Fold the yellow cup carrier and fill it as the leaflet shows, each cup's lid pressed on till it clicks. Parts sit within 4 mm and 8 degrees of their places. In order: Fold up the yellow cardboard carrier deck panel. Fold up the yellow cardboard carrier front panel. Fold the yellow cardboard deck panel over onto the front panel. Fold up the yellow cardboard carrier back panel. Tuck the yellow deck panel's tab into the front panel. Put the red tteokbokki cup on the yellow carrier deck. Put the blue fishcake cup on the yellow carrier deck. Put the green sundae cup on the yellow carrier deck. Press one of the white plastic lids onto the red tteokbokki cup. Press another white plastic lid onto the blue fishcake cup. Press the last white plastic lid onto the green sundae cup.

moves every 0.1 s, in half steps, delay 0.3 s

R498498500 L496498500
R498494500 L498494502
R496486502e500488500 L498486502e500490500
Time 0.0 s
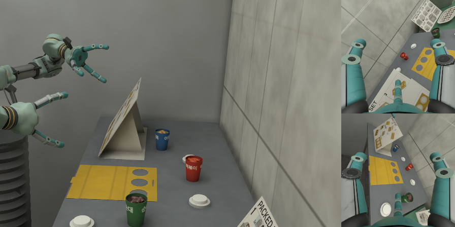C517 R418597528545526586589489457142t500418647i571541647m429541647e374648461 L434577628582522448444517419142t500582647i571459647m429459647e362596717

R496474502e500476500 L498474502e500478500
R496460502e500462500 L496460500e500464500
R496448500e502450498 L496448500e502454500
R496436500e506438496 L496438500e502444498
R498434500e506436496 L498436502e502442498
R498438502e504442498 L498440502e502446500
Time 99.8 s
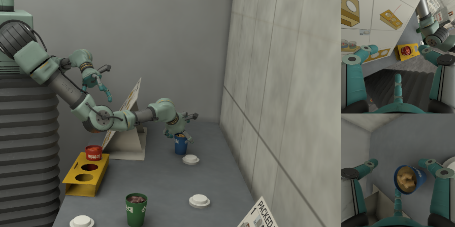C517 R522651668537562570472579445097t500444647i549529647m451528647e441615588 L430617669546557432521419445098t500557647i549472647m451472647e348602749

Rt500502500m506497500
Rt500504499i495497499m505497499
Rt500506499i493496499m507496499
hold
Rt500505500i493496499m508496499
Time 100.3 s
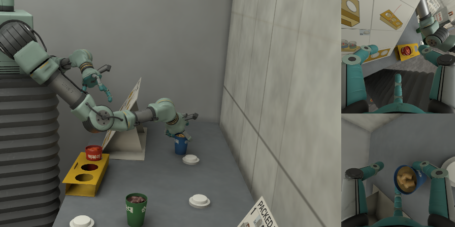C517 R522651668537562570472579445071t500457646i538522647m462522647e441615588 L430617669546557432521419445098t500557647i549472647m451472647e349602749

Rt500503500
hold
hold
R498494498
R498486498
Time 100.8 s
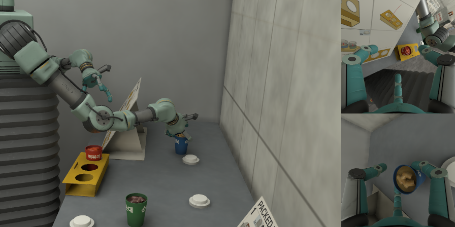C517 R522651668537562570472579445064t500464646i538520647m463519647e441615588 L430617669546557432521419445098t500557647i549472647m451472647e349602749

R498476498
R498454498
R498438498
R498428500
R496434500e526476485
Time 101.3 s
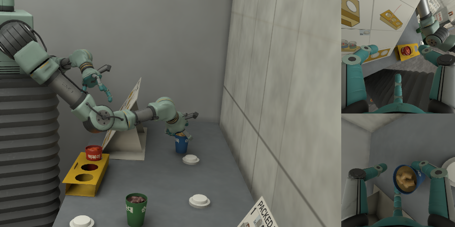C517 R522648668537562570472579445064t500464646i538520647m463519647e442614587 L430617669546557432521419445098t500557647i549472647m451472647e348602749

R498454498e522478486
R498474498
hold
hold
hold
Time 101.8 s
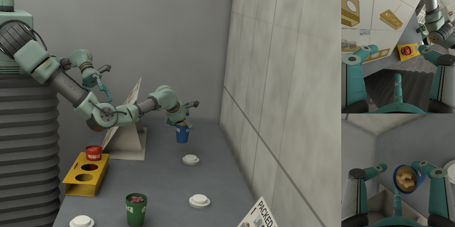C517 R522637668537562569472579445064t500464646i538520647m464519647e445611583 L430617669546557432521419445098t500557647i549472647m451472647e349603749

hold
hold
R491474493
R482454484500498500500
R462436464500496500500
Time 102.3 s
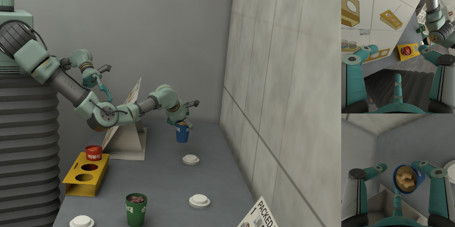C517 R522637668537562570472579445064t500464646i538520647m464519647e446611583 L430617669546557432521419445098t500557647i549472647m451472647e349603749

R440434441500494500500
R420444423500494500500
R407458412500494500500e469518394
R400474405500488502500e462518389
R398484403500484502500
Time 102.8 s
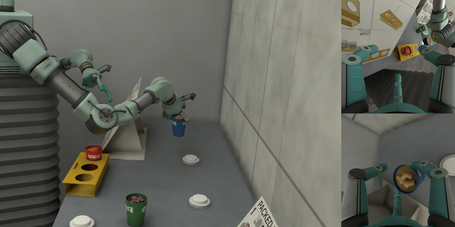C517 R514626660536562570473579445064t500464646i538520647m464519647e445611571 L430617669546557432520419445098t500557647i549472647m451472647e348603749

R398492401500482502500
R398496401500482500500
R398500401500484500500
R396500402502486500500e425494389
R396502402502488502500e419490393
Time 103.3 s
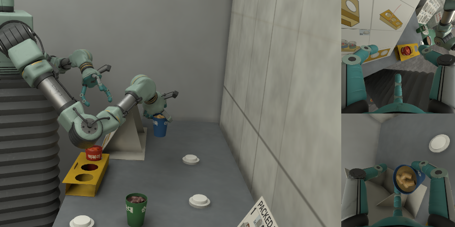C517 R493623640529562573478579442064t500464646i538520647m464519647e435614546 L430617669546557432521419445098t500557647i549472647m451472647e349603749

R396502402500488502500e415482394
R398502403500488500500
R398502403500486500500
R398504405500482500500
R397508407500482500500e397450411
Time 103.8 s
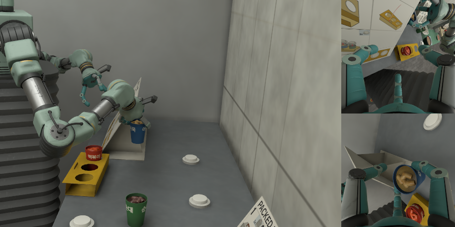C517 R472624620522562576483579441064t500464646i538520647m464519647e418611523 L430617669546557432521419445098t500557647i549472647m451472647e349603749

R395514410500484500500e386456423
R395520414e372464438
R395530424500494500500e368470454
R402538437500494500500e376478471
R420542457e405488488
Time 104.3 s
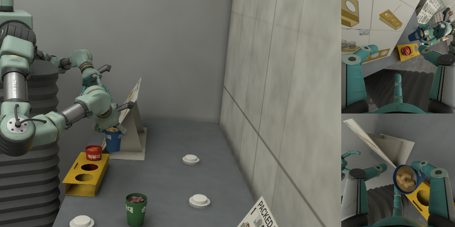C517 R450627601514561578490579440064t500464646i538520647m464519647e394602504 L430617669546557432521419445098t500557647i549472647m451472647e349603749

R442538478498496500500e436496495
R465526492e468500501
Re490500501
R494502499500498500500
hold
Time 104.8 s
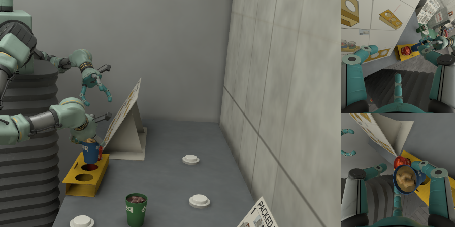C517 R435635592512561578492579439064t500464646i538520647m464519647e374599501 L430617669546557432521419445098t500557647i549472647m451472647e349603749

hold
hold
hold
R498508502496500502500
R500520504494500501500
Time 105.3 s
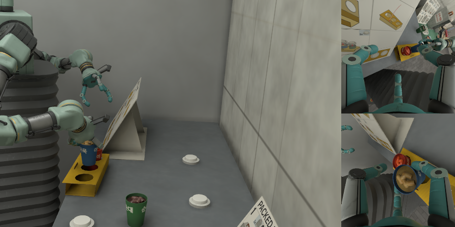C517 R434636592511561578492579439064t500464646i538520647m464519647e374599500 L430617669546557432521419445098t500557647i549472647m451472647e349603749

R500532504492500501500
R500538504
R498542502
R496544500
R496538500
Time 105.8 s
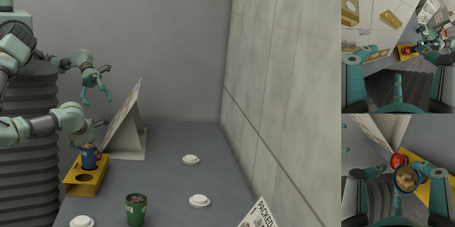C517 R435641593510564576491577436064t500464646i538520647m464519647e376600501 L430617669546557432521419445098t500557647i549472647m451472647e349603749

R498530500
R498524500
R498520500
hold
hold
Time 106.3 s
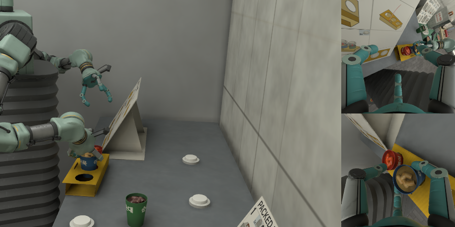C517 R435649593510564576491576436064t500464646i538520647m464519647e374603503 L430617669546557432521419445098t500557647i549472647m451472647e349603749

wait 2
Rt500498500i494499499m505499499
Rt500491501i501503500m498503500
Rt500483501i509507500m490508500
Rt500482501i511508500m488509500
Rt500488500i510507500m489507500
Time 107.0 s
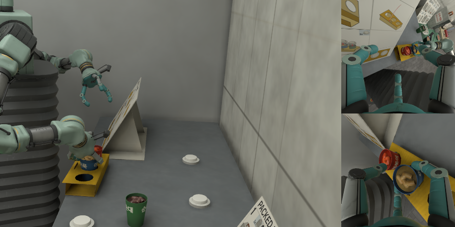C517 R434651593510564576491576436067t500461646i538520647m463520647e374604504 L430617669546557432521419445098t500557647i549472647m451472647e349603749

Rm494503500
hold
hold
R498488496
R497468490
R498448478
